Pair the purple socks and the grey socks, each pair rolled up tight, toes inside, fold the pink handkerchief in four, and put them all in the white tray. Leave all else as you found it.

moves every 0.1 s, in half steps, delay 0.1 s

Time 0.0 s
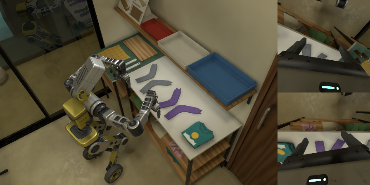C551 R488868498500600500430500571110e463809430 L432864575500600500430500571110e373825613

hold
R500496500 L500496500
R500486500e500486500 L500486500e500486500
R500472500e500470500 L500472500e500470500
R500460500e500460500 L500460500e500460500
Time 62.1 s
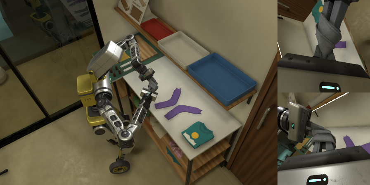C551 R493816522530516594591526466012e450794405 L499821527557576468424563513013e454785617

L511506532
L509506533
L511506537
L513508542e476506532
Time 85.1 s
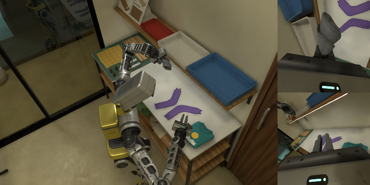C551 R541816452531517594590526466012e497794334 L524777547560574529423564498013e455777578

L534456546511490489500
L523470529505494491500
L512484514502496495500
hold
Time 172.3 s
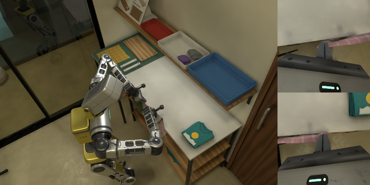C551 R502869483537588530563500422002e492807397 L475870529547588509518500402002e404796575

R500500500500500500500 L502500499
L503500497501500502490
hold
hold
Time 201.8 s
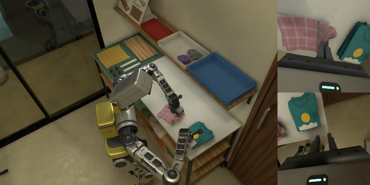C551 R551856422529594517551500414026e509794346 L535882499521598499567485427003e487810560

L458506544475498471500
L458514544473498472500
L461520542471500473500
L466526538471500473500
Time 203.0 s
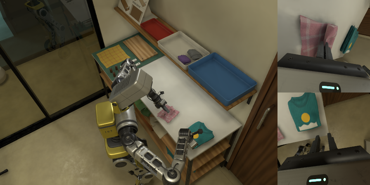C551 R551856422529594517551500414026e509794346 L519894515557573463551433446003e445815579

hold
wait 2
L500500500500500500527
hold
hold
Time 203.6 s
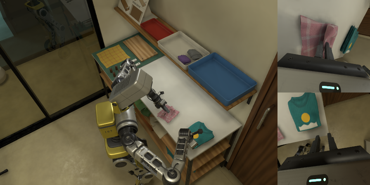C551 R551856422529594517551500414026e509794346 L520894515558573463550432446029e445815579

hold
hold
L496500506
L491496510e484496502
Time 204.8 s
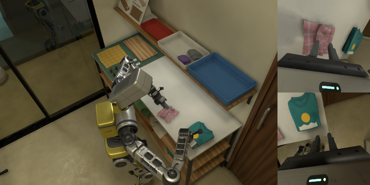C551 R551856422529594517551500414026e509794346 L517883517545588484560457433030e451810579

L525480461555494529500e657526439
L524494458552496522500e648526419
L518500464540496514500e611520423
L512502476527498508500
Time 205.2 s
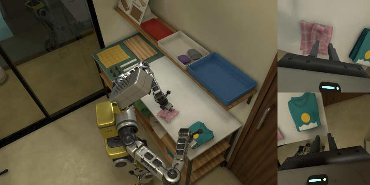C551 R551856422529594517551500414026e509793346 L522880509529594519567495426030e480815564

L505504487514498503500
hold
L500500500500500500500
hold
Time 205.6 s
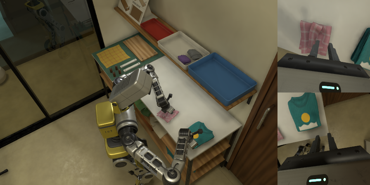C551 R551856422529594517551500414026e509794346 L523881508527593526568500426030e485816560

L502502499500500500503
L508514499505500502500
L517528499512500502500
L525544498517500504500
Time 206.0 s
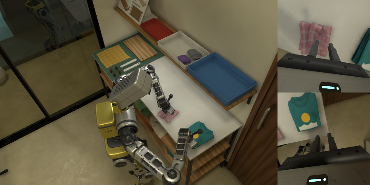C551 R551856422529594517551500414026e509794346 L525884507527592530568504426033e487818558

L529554497519498505500
L523548499517498504500
L513534499510500502500
L504524500
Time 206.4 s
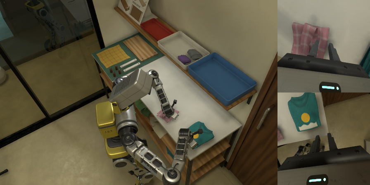C551 R551856422529594517551500414026e509794346 L530894507523588541568515428033e492823549

L502518499
L502512499
L500506500
hold
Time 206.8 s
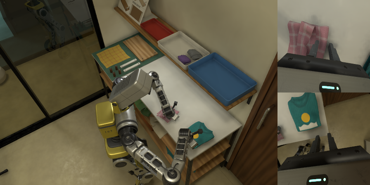C551 R551856422529594517551500414026e509794346 L530897507524588540568515428033e492824548

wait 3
L498502501500500500467
hold
hold
L500502500
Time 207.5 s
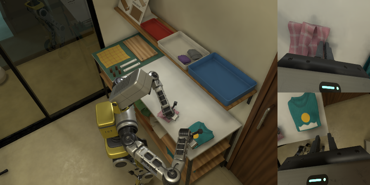C551 R551856422529594517551500414026e509794346 L530897507524588540568515428003e492824548

hold
hold
L499494503
L496484506497500497500
L492468512493500494500
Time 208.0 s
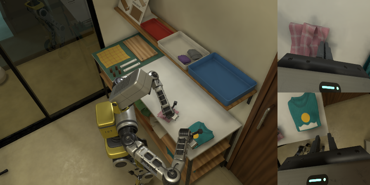C551 R551856422529594517551500414026e509794346 L529895508525588540568513428003e491823550

L491452519493500494500
L492440523493502494500e481460543
L492430523492506497500
L495418524490510498500
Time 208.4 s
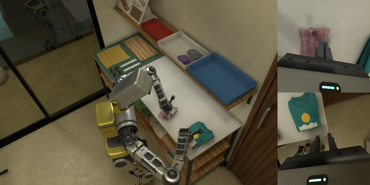C551 R551856422529594517551500414026e509794346 L527882512529589534567506426003e486816559

L497412525491514499500
L499408524492514501500
L500406520494514500500
L500408515496512500500e474446526
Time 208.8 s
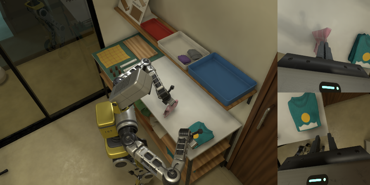C551 R551856422529594517551500414026e509794346 L527861517533591524558501419003e478805569

L498416512498508501500
L501436508500506500500
L502458504
L501480502
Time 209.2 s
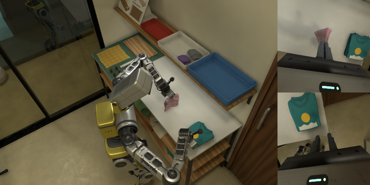C551 R551856422529594517551500414026e509794346 L527847519534591522554500416003e475797571

hold
hold
hold
hold
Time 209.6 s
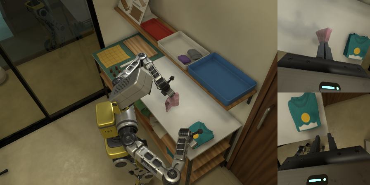C551 R551856422529594517551500414026e509794346 L527846519534591522554500416003e475797571

hold
hold
hold
hold
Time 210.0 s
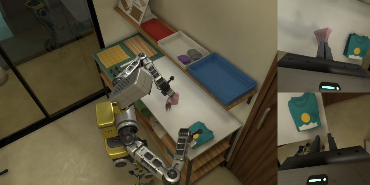C551 R551856422529594517551500414026e509794346 L527846519534591522554500416003e475797571

hold
hold
hold
hold
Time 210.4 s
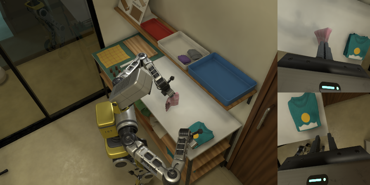C551 R551856422529594517551500414026e509794346 L527846519534591522554500416003e475797571

hold
hold
hold
hold
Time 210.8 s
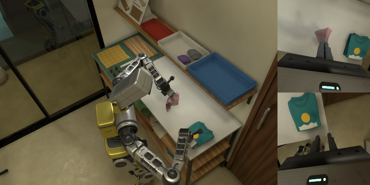C551 R551856422529594517551500414026e509794346 L527846519534591522554500416003e475797571

hold
hold
hold
hold
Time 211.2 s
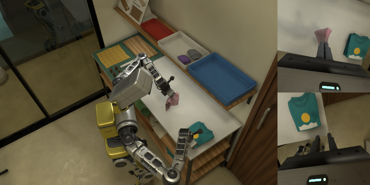C551 R551856422529594517551500414026e509794346 L527846519534591522554500416003e475797571

hold
hold
L499484503
L496464506502502499500
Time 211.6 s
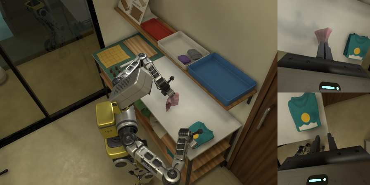C551 R551856422529594517551500414026e509794346 L527845519534591522554500416003e475796572

L495438509503502497500
L494416511504502494500
L491402515504502494500
L491398515504502494500
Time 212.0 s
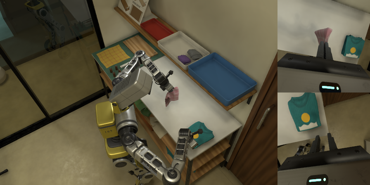C551 R551856422529594517551500414026e509794346 L525828522538589524553500415003e472789573

L491396515504502494500e484440498
L493396514504502494500e474426500
L491396515504502494500e472428494
L492396516504502494500e469434493
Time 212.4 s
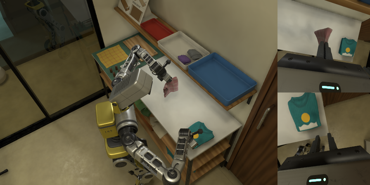C551 R551856422529594517551500414026e509794346 L523804525543587526551500414003e467775573

L491398521506502493500e465438493
L490398524505502491500e460444493
L491400530505502491500e452448494
L490400534507502491500e452454494
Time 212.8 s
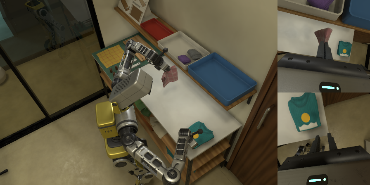C551 R551856422529594517551500414026e509794346 L521781530548583528550500413003e458762571

L489400537506502489500e456462492
L490402539506502489500e465472493
L491410545505502491500e476482495
L494422552505502491500
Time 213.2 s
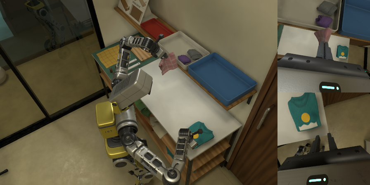C551 R551856422529594517551500414026e509794346 L519760539555578530548500412003e450756570

L498442568
L505462585503500497500
L508478596
L508488603
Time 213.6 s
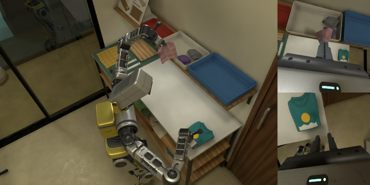C551 R551856422529594517551500414026e509793346 L520750557557576531548500412003e447759572

L509492605
L508492603e489514509
L508494603e490510506
L506496604e495510504
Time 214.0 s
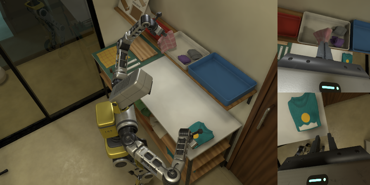C551 R551856422529594517551500414026e509793346 L521748581557576531548500412003e445762574

L505500600e501506502
L505500591
L504500568
L503498544
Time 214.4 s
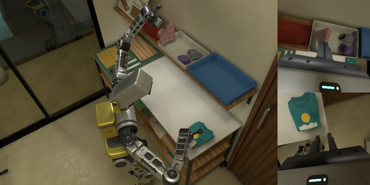C551 R551856422529594517551500414026e509794346 L522749600557576531548500412003e446763574

L502498521
hold
hold
hold
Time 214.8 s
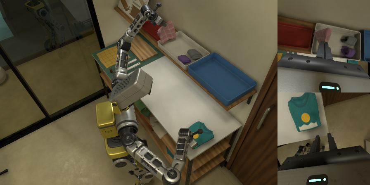C551 R551856422529594517551500414026e509794346 L522748603557576532548501412003e447763574

hold
hold
hold
hold
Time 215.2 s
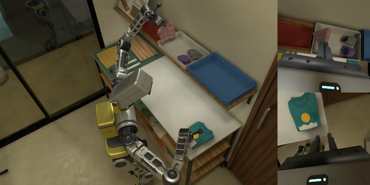C551 R551856422529594517551500414026e509794346 L522749603557576532548500412003e447763574

hold
hold
hold
hold
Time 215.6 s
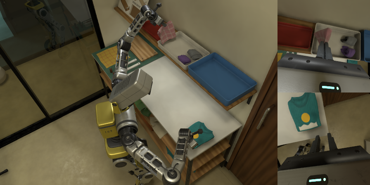C551 R551856422529594517551500414026e509794346 L522749603557576532548500412003e447763574

hold
hold
hold
hold
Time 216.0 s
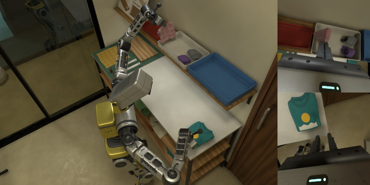C551 R551856422529594517551500414026e509794346 L522749603557576532548500412003e447763574

hold
hold
hold
hold
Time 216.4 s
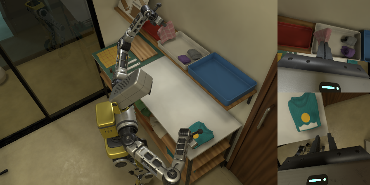C551 R551856422529594517551500414026e509794346 L522748603557576532548500412003e447763574

hold
L510508509499498503500
L525520518496494506500
L543536530495492509500
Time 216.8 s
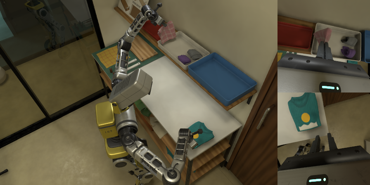C551 R551856422529594517551500414026e509794346 L525751605555577532550500413003e449762573

L555548538493488509500
L555554533492488512500
L549558523492492512500
L535560505495498509500
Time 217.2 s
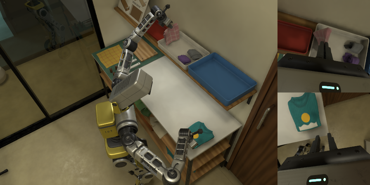C551 R551856422529594517551500414026e509794346 L536762612545584530556500417003e461761569

L522560491497502508500
L517556478497502508500
L519550468499502507500
L523546462500504506500
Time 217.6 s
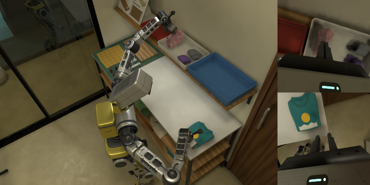C551 R551856422529594517551500414026e509794346 L541775607541587529555502417003e461766572

L522546460500504506500
L522542460502502506500
L522538460502502506500e506502500
L522532460502502506500
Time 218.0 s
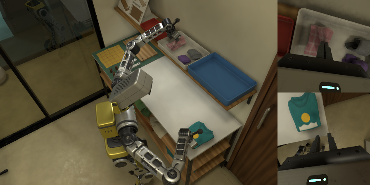C551 R551856422529594517551500414026e509794346 L546784599537588529553506416003e462768573

L522528460504502505500
L522528465503502503500
L519526468503502503500
L515524474
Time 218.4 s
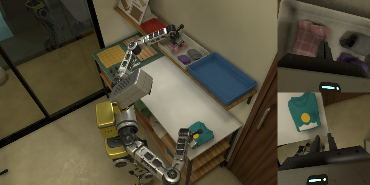C551 R551856422529594517551500414026e509794346 L551791591535588531552510415003e465769572

L511522480
L506516489
L502510495
L502504499
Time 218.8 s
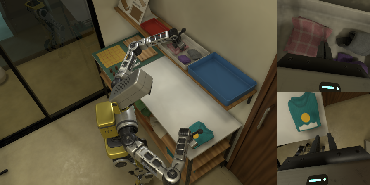C551 R551856422529594517551500414026e509794346 L553794588535588532552510415003e466770572

hold
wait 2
L500500500500500500528
hold
hold
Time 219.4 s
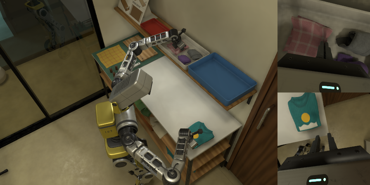C551 R551856422529594517551500414026e509794346 L553794588535588532552510415020e466770572

hold
L499496498
L499488498
L500476496499502498500
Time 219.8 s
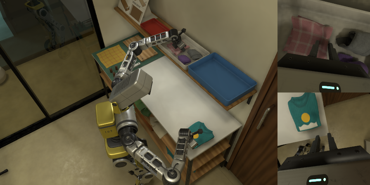C551 R551856422529594517551500414026e509794346 L553794587535588532552510415031e466770571

L499462492498502496500
L489450489500502494500
L478442488500502489500
L462436486501502487500
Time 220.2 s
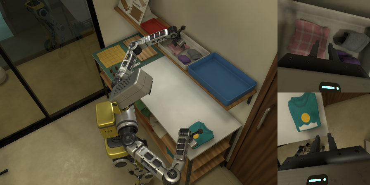C551 R551856422529594517551500414026e509794346 L551784585539587530551507414031e464767571

L447430481499500483500
L433432474499500483500
L422442470503500486500
L420452468504500488500
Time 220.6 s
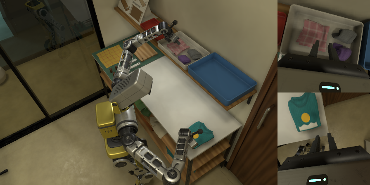C551 R551856422529594517551500414026e509794346 L538770580550581531551501414031e452767575

L419462467503500492500e449506513
L430474468502500495500e460504508
L451482477501500497500e476504504
L473490487
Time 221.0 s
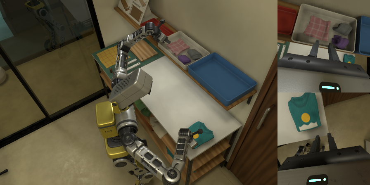C551 R551856422529594517551500414026e509794346 L522762574555577533551500414031e443769577

L490496496500500500500
hold
hold
hold
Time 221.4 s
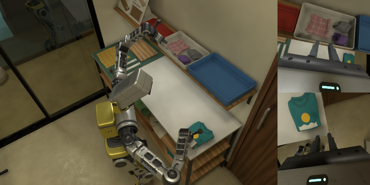C551 R551856422529594517551500414026e509794346 L520761573556576533551500414031e443769577

hold
hold
hold
hold
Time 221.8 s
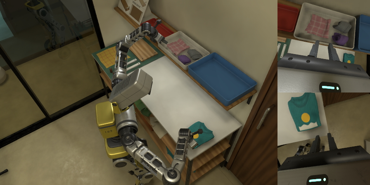C551 R551856422529594517551500414026e509794346 L520761573555577533551500414031e443769577

hold
hold
hold
hold
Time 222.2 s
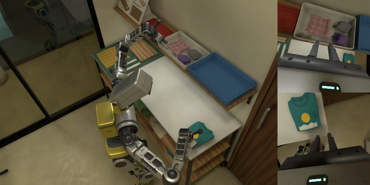C551 R551856422529594517551500414026e509794346 L520761573555577533551500414031e443769577

done
